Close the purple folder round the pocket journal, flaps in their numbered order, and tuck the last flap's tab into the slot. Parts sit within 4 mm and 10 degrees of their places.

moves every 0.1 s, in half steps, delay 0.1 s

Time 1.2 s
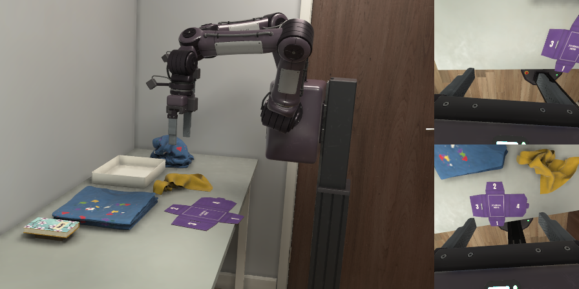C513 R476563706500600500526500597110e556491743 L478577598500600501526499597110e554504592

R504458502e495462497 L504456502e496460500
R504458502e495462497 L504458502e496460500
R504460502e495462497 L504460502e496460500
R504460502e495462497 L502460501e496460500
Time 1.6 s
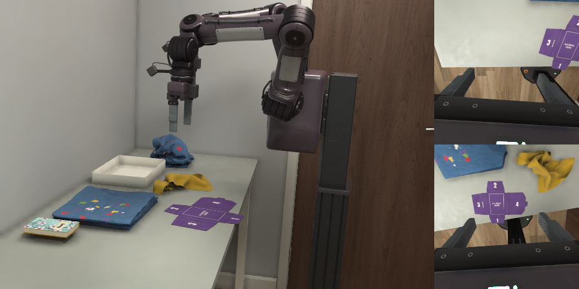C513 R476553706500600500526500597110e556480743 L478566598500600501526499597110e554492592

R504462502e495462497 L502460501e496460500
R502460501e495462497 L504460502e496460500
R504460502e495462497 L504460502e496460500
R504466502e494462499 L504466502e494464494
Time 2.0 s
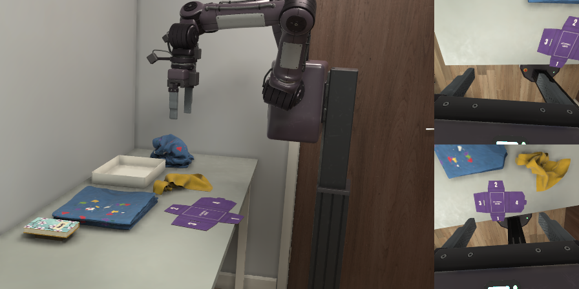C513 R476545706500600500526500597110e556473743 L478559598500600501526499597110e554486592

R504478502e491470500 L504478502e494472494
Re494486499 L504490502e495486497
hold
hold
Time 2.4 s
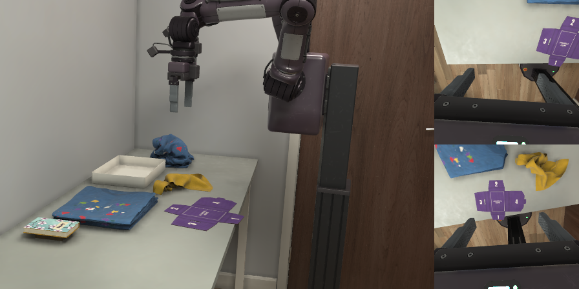C513 R476542706500600500526500597110e555467744 L478555598500600501526499597110e554480591

R504496502
hold
L504496502
B501503501
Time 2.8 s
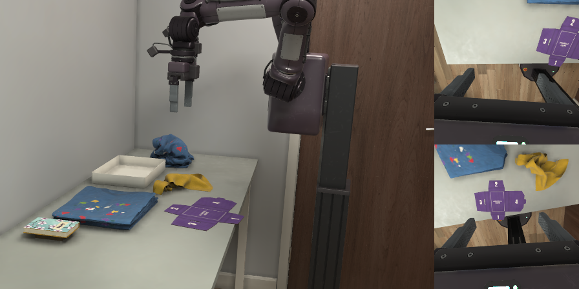C513 R476542706500600500526500597110e555467743 L478555598500600501526499597110e554480591

B502508504
B503515507
B505521510
B506528512
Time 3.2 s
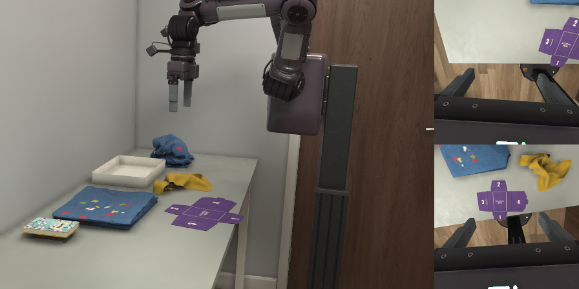C513 R474542701500600500524500597110e553467740 L478555593500600500524500597110e554480588

B507533515
B508538517
B509542519
B510546521
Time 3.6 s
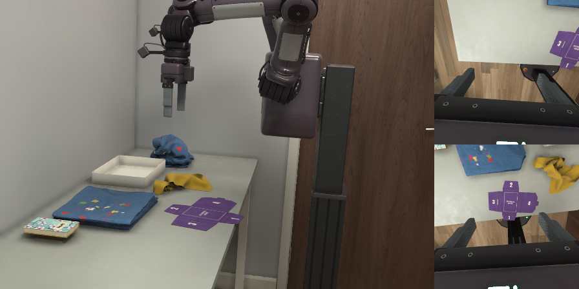C513 R466542681500600500520500598110e544467725 L475555573500600500520499598110e552480573

B510549523
B511552524
B511554524
B512556525
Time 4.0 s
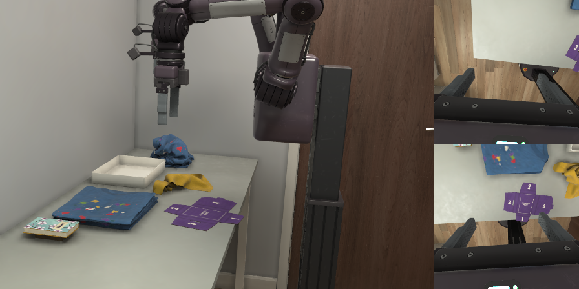C513 R457542652500600500512500599110e532467702 L474555545500600501513499599110e550480551

B512556526
B512556526
B511555525
B511553524
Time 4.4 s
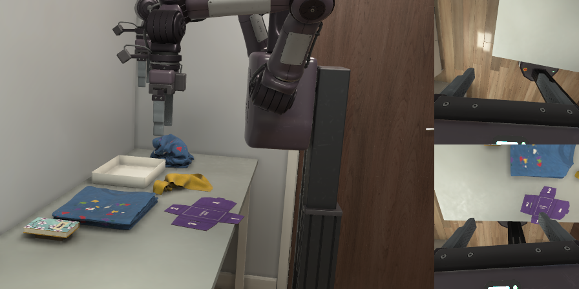C513 R449542619500600500505500600110e520467675 L474555514500600501505499600110e550480526

B510550523
B510547521
B510544520
B509540518
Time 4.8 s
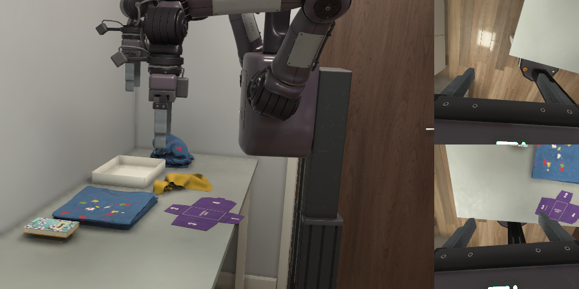C513 R445542589500600500498500600110e512467650 L477555486500600501498499600110e552480503

B507534516
B506529513
B505523511
B504517508
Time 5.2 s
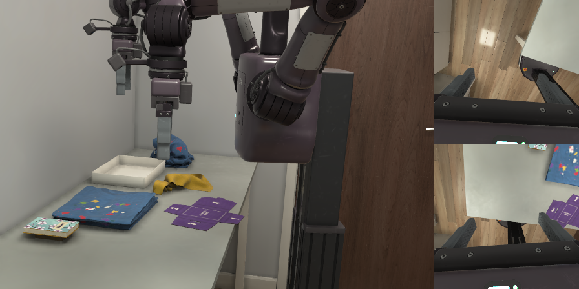C513 R443542569500600500493500600110e507467632 L480555468500600501493499600110e555480487

B503511505
B501505502
hold
hold
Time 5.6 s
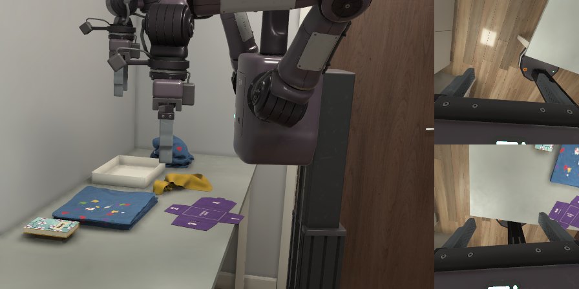C513 R443542564500600500492500600110e505467626 L481555463500600501492499600110e555480482

hold
hold
hold
hold
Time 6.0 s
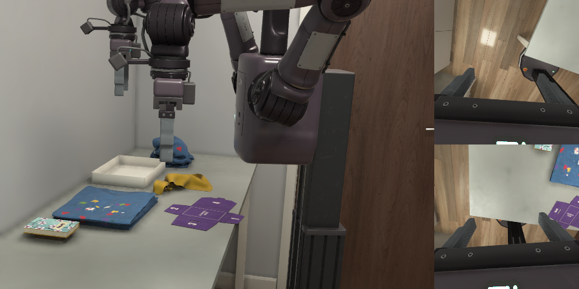C513 R443542564500600500492500600110e505467626 L481555463500600501492499600110e555480482

hold
hold
hold
hold
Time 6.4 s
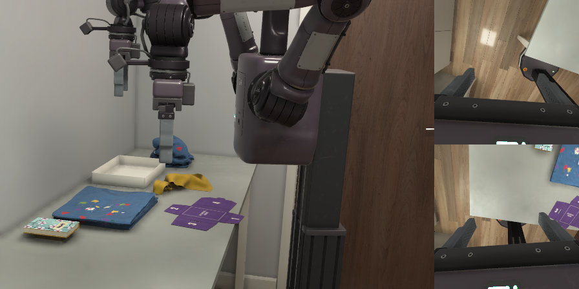C513 R443542564500600500492500600110e505467626 L481555463500600501492499600110e555480482

R502500501500502500500
R498502499500506500500
R496502498497512501500 L502500501
R496502498496516500500
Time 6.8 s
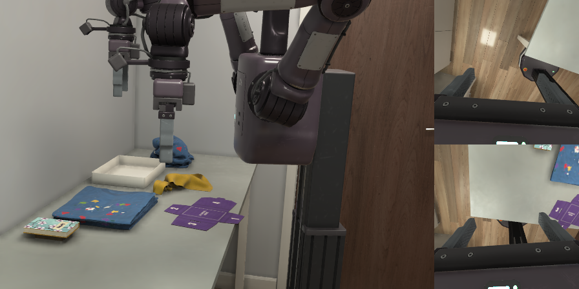C513 R442542564500600500495500600110e505467625 L481555463500600501492499600110e555480482

R494502499496518500500
R492502498496522500500
R490504497496526500500
R488508496496530500500e488506498
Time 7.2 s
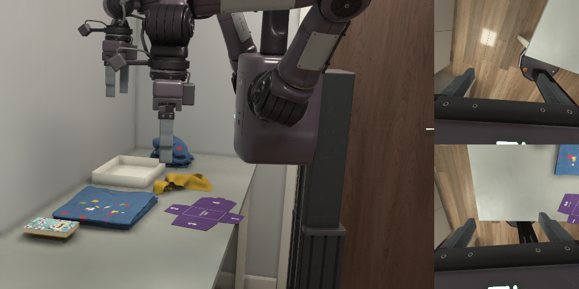C513 R440543562500600497511503599110e502468626 L481555463500600501492499600110e555480482

R487508495493534501500
R485508494493538501500
R483508493494542499500
R480510494492546498500e478512499
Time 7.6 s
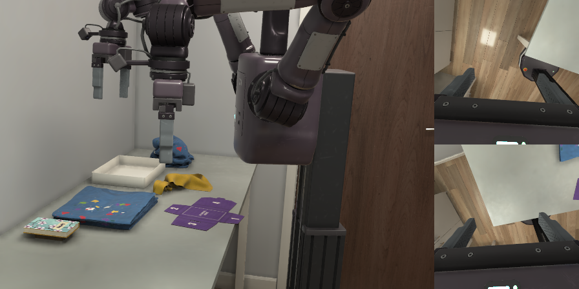C513 R437545561499600492537507592110e498469627 L481555463500600501492499600110e555480482

R480512494490548497500e477512501
R478512495491552495500e473514504
R476512494489556494500e470516502
R475514496489558494500e470516504
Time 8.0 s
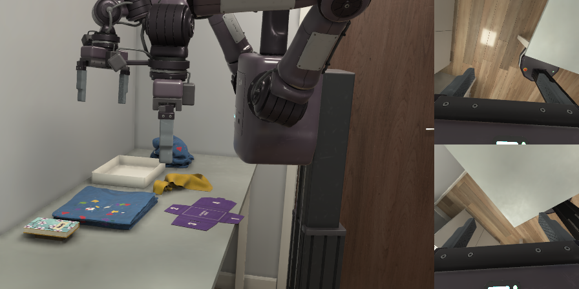C513 R431548559498599487570511570110e493472628 L481555463500600501492499600110e555480482

R475516496490560493500e470518502
R472518496489564492500e469520504
R470518497490568490500e468522505
R469520499488570489500e467524503
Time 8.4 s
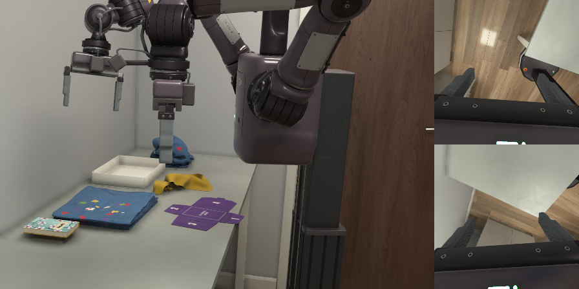C513 R425552557496598480595510529110e487475630 L481555463500600501492499600110e555480482

R468522501489572487500e468524505
R466524504489574487500e466526504
R466526504488576484500e468528505
R465528506488580484500e468530505
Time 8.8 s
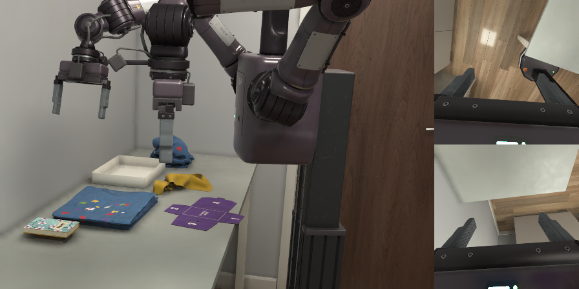C513 R417557557494597475596499473110e480480632 L481555463500600501492499600110e555480482

R463530510489580483500e468532505
R464532512487582482500e469532506
R465534515488582480500e471534507
R465536518488584480500e469536506
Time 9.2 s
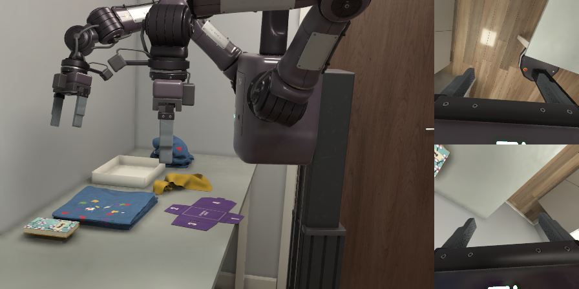C513 R408565559490595471561483423110e474487634 L481555463500600501492499600110e556480482

R466538520488584480500e471536507
R467540523486584479500e474534506
R466544525487586477500e474538506
R469546529489586478500e474540506
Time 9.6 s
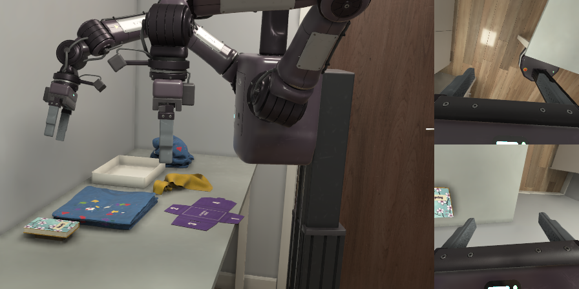C513 R400574563487594470498469405110e468494637 L481555463500600501492499600110e556480482

R470548530489584478500e477540506
R474548531489584478500e478540506
R474550536489584478500e480540507
R476550540490584481500e481540506
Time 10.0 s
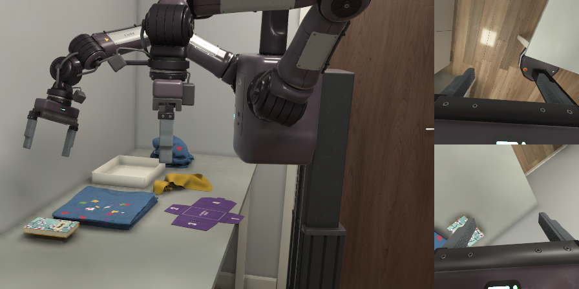C513 R393585569484594472436468430110e462502639 L481555463500600501492499600110e556480482

R481552540490582481500e482540504
R483552541490580481500e484540505
R484552542492578482500e485542503
R489552542493578483500e486542504
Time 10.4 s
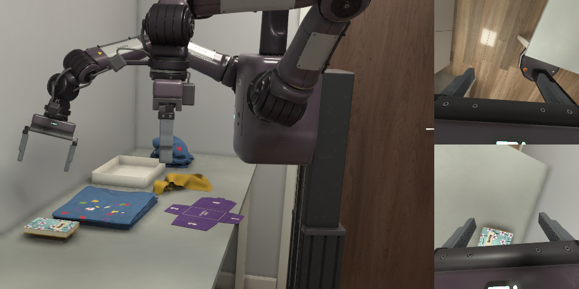C513 R388597578481595476404477484110e459510642 L481555463500600501492499600110e556480482

R490552544492576485500e487538502
R492550544494572486500e491536504
R494550545495570488500e491538504
R499548545495568488500e493536505
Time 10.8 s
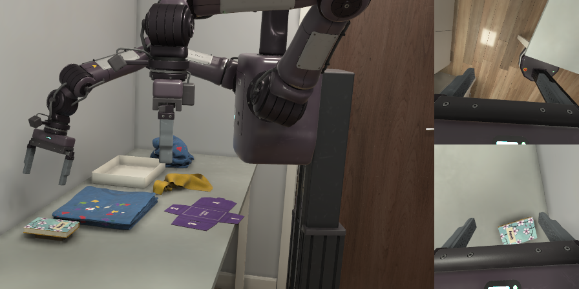C513 R385609587480596482409489540110e457518644 L481555463500600501492499600110e556480482

R501548544495566488500e494536503
R501546544496562491500e495532502
R505544541498558492500e496530500
R506540540498556492500e496530503
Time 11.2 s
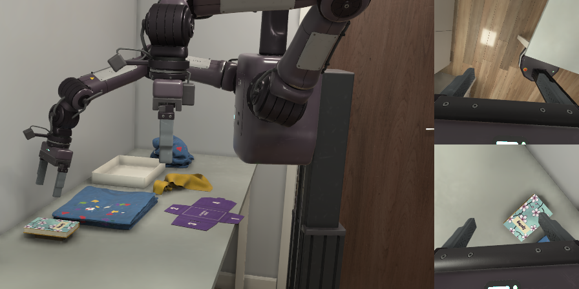C513 R385620596481598489439497579110e455525647 L481555463500600501492499600110e556480482

R507536538498552495500e497528501
R507534538500548496500e497526501
R509532534500544496500e497526501
R508530532500540496500e496524498
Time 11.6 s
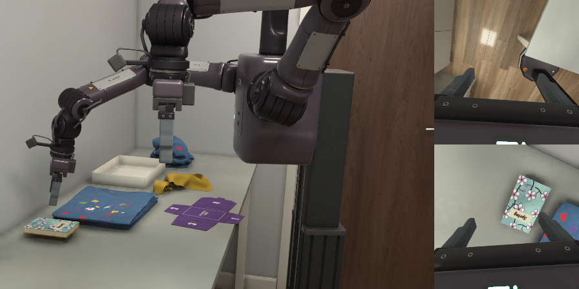C513 R386628604482598495474500597110e455531648 L481555463500600501492499600110e556480482

R509528530499536497500e500522500
R506522526499532497500e499518497
R510520524499528497500e501516498
R509516521501524498500
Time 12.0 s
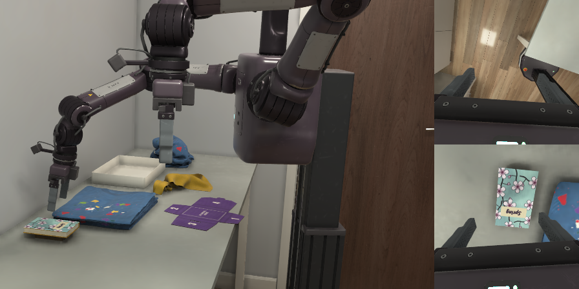C513 R387634610485599500501501600110e455535649 L481555463500600501492499600110e556480482

R507512517500518500500
R507512513500514500500
R505508512500510500500
R503502506500506500500
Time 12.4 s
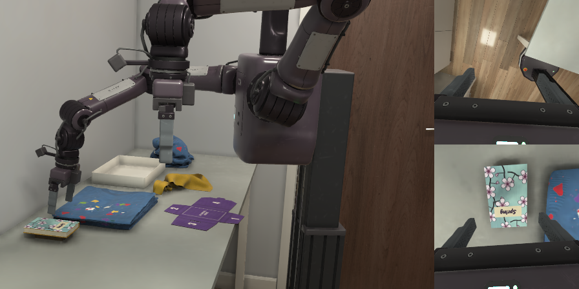C513 R388637613485599502515500599110e455538651 L481555463500600501492499600110e556480482

R503500504
hold
R504498502500500500500
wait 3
R503498504
